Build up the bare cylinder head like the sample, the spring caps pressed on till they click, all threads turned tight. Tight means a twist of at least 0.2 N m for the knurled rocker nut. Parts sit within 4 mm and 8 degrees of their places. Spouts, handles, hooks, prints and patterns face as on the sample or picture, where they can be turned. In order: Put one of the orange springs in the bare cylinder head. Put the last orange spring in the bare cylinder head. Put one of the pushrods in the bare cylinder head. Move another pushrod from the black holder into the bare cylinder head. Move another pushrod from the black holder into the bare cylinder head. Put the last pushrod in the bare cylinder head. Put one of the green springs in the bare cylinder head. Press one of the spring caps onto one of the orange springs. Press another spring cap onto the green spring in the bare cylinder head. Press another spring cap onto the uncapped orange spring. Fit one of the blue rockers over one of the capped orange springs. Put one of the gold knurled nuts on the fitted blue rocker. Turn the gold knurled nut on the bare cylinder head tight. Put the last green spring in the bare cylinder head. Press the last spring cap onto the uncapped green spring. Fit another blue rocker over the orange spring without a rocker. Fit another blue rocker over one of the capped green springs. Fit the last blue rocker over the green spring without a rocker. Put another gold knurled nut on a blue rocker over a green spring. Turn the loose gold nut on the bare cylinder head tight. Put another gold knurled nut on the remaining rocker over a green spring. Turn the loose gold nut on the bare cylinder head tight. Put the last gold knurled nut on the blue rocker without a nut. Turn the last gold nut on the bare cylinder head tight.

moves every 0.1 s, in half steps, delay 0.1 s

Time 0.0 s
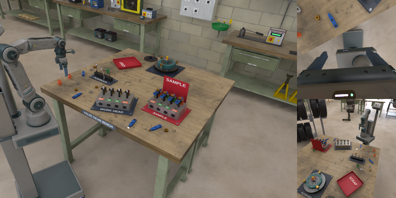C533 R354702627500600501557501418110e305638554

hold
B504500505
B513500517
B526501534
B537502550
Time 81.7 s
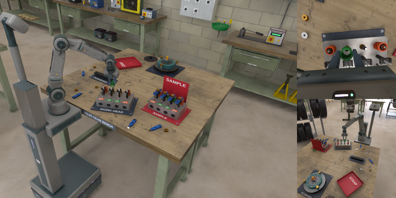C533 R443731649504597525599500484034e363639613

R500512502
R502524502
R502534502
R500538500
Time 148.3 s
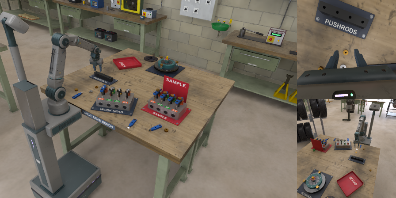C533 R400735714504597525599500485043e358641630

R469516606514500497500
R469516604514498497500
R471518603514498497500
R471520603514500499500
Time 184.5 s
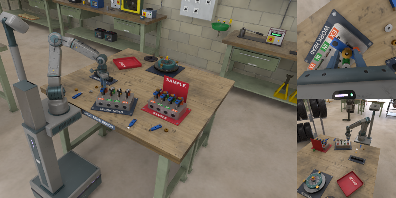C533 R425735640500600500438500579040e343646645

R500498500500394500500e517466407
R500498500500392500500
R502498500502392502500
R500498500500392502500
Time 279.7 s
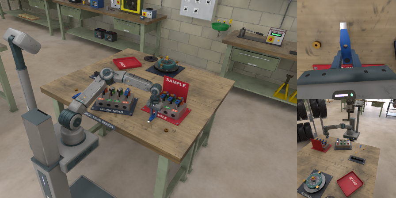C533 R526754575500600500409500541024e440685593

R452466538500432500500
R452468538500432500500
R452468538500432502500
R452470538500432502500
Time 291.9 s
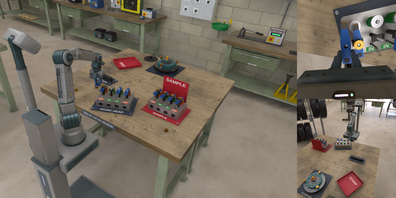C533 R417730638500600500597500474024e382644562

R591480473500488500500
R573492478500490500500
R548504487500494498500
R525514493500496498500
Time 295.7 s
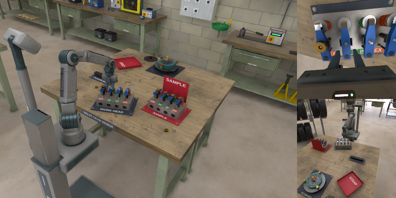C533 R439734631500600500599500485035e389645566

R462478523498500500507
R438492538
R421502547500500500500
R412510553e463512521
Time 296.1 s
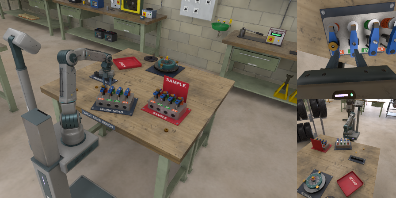C533 R431729636500600500599500485042e387645565

R410514554e460516526
R410518554e462518527
R412522553e465522529
R412524553e465526531
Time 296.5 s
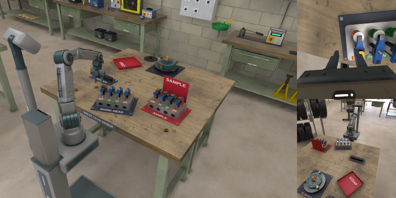C533 R412732648500600500599500485042e378648570

R414526553e464528533
R414528551
R414532551
R416534550
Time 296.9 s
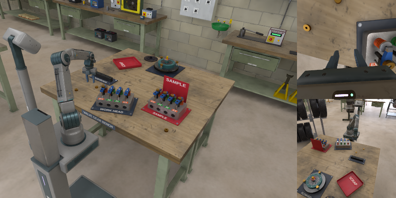C533 R392737659500600500599500485042e370654578

R416536550
R418538550
R420542550e461554540
R421548547
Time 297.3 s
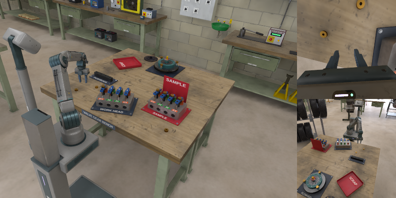C533 R374745670500600499599500485042e363663586

R423554545
R436556539
R455556529
R473546517
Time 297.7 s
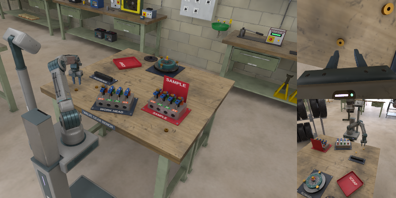C533 R357757680500600499599500485042e356676595

R489532508
R498516502
hold
hold
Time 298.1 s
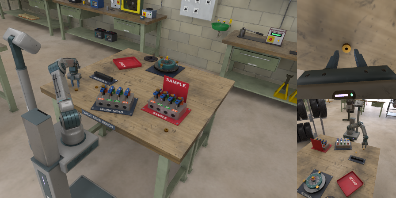C533 R353764682500600499599500485042e355682598

hold
hold
R500510500
R500522500
R500532500
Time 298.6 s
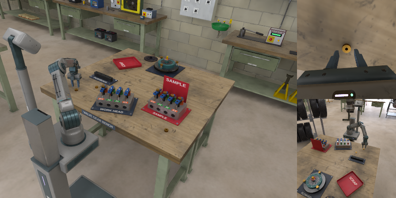C533 R353765682500600500599500485042e354682598

R500536500
R502530500
R502520500
hold
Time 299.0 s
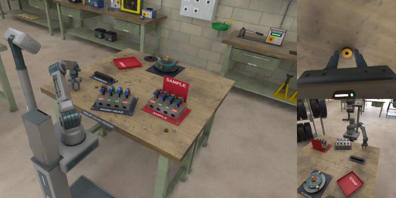C533 R353772682500600500599500485042e354684600

hold
R500500498
hold
R500500500500500500474
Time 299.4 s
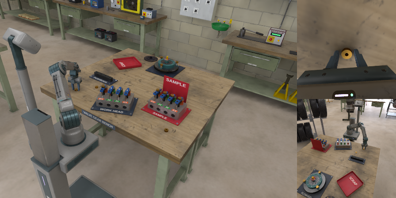C533 R353773682500600500599500485042e354685600

hold
hold
hold
R502496500
R502482500
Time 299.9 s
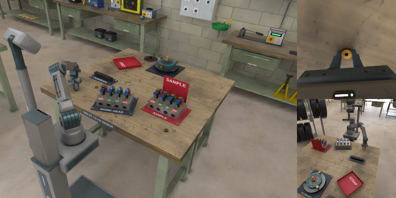C533 R353773682500600500599500485028e354685600

R504462497
R519442490e505468481
R537430481e509456472
R555428469e520444468
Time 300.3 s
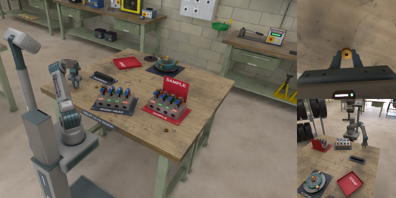C533 R355766681500600500599500485028e355681598

R570432462
R580438459
R583446456
R583452456
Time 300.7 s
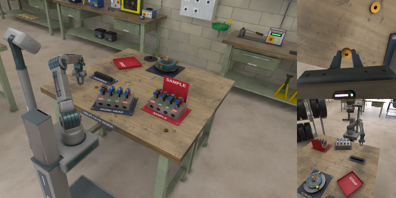C533 R372750673500600500599500485028e363665588

R585454455
R587458453
R589460453e533464467
R589462453e531470470
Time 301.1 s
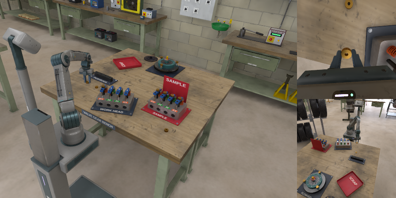C533 R388741664500600500599500485028e369658582

R589464453
R591468452
R593470452
R591472452
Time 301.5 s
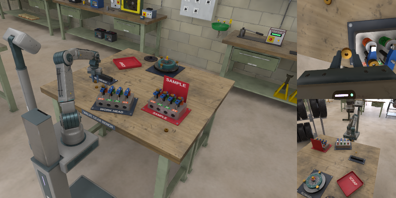C533 R408734654500600500599500485028e377651575

R591476452
R591480452e530488484
R587486455e526492489
R568496463e524496496
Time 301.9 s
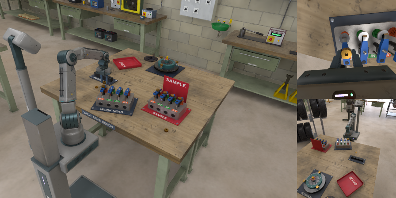C533 R429728643500600500599500485028e385647570

R550504472e516500499
R528512487
R511516496
R502512500
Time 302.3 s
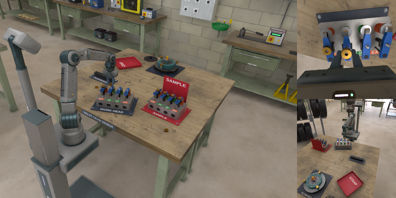C533 R440729637500600500599500485028e389647570

hold
hold
hold
R500506500
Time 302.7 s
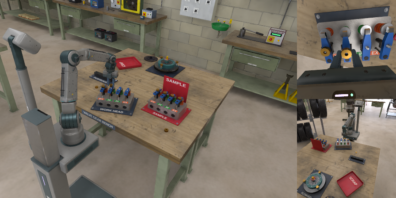C533 R440731637500600500599500485028e389647571

R500514498
R500520498
R500520500
R500512500
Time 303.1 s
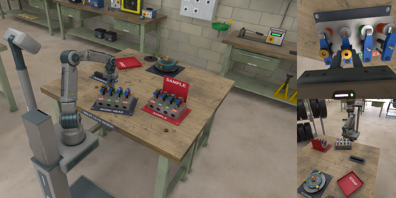C533 R440734637500600500599500485028e389647571

R500504498
R500502498
hold
R500500500
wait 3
R500500500500526500507
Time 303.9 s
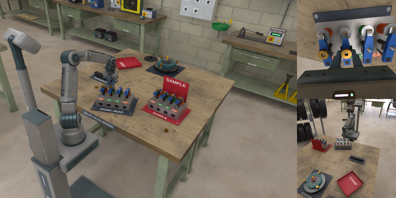C533 R441735637500600500599500485028e389648572

R500502498500554500500
R500502498500580500500
R500502498500600500500e475512517
R500502498500608500500
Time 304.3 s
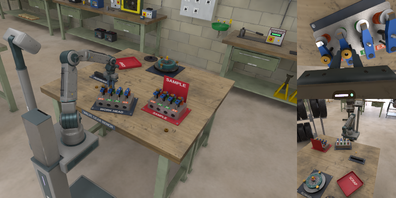C533 R441735637500600500587500450028e387649573

R500502498500608498500
R500502500500610498500e466518525
R500502500500610498500
R500500500500610498500
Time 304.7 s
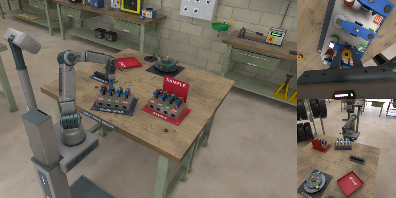C533 R440735637499600500523500403028e381652577

R500500500500608498500e465528529
R500500500500608498500
R500500500500610498500
R500500500498610498500e467538533
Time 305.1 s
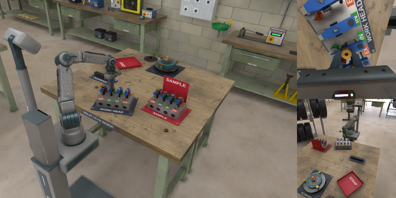C533 R440735637500600501444500417028e374657583

R500500500498608498500
R500500500500608498500
R500500500500606498500e473540531
R500500500500588498500
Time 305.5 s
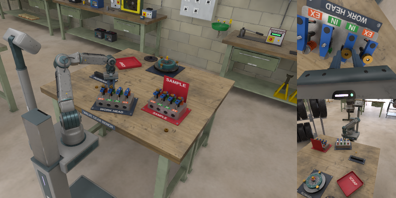C533 R440735637500600500400500495028e366667591

R500500500500566498500
R500500500500536498500
R500500500500512498500
hold
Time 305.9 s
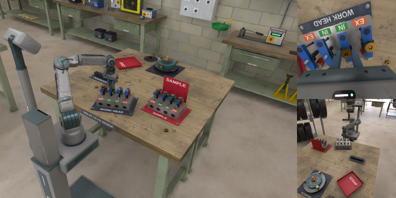C533 R441735637500600500406499535028e365670594

hold
R500500500500474498511
R500498498500446500500e506484489
R500498498500420500500
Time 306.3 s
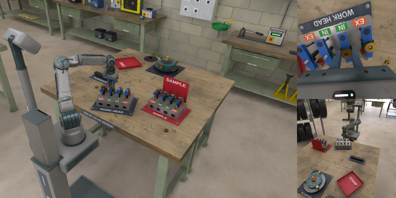C533 R440735638500600500404499528034e365670593

R502498500500404500500
R502498500500398500500
R502496500500396500500
R500496500500396500500e525468471
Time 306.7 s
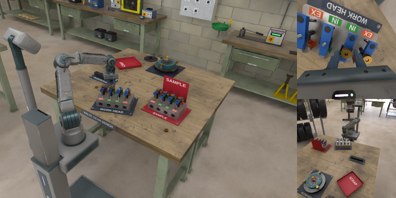C533 R441735637500600500407500462039e369663588

R500498500500396500500
R500500500500396500500
R500500498500396502500e530474474
R500498498500396502500
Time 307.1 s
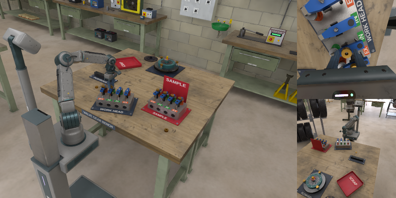C533 R440734638500600500462500408039e376656581

R500500500500396500500
R500500500500398500500
R500500500498398502500e525486483
R500498500498396502500
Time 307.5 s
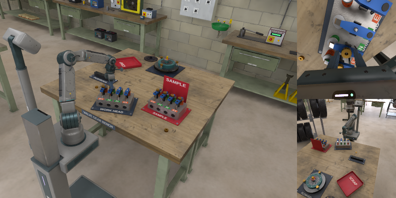C533 R440734637500600500538500408039e382651576

R500498500500396502500
R502500500500396500500
R500500500500396500500e518492486
R498500500500396502500
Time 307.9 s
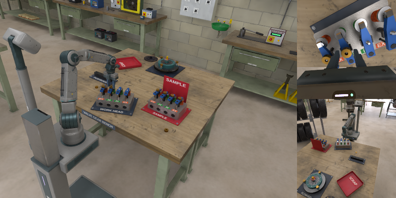C533 R441734637500600500593500462039e389648572

R500500500500396502500
R502500498500396502500
R500500500500396500500e514496489
R500500500500396500500
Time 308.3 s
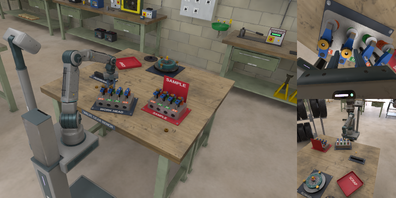C533 R441734637500600500592500539039e393646569

R500500500500396502500
R502500500500398502500
R500502500500400500500
R498502500500414500500
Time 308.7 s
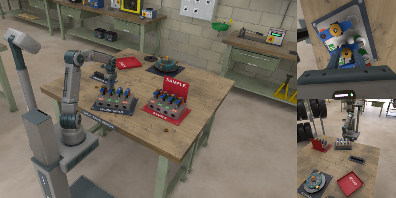C533 R441734637500600500538500593039e397646567

R500502500500438500486e504498499
R502500500500490500500
R500500500500540500500
R500500500500576500500
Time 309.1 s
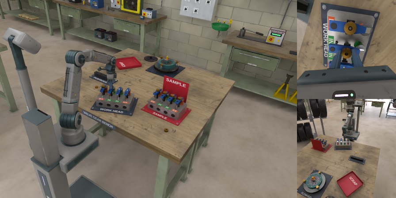C533 R441734637500600500502500600029e398645567

R500500500500596500500
R500500500500604498500
R500500500500606498500e478506510
R500500500500604498500
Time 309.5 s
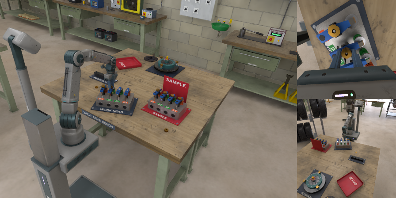C533 R441734637500600500567500574029e395646569

R500500500500604498500
R500500500502606498500
R500500500502606498500e474506513
R500500500500604498500
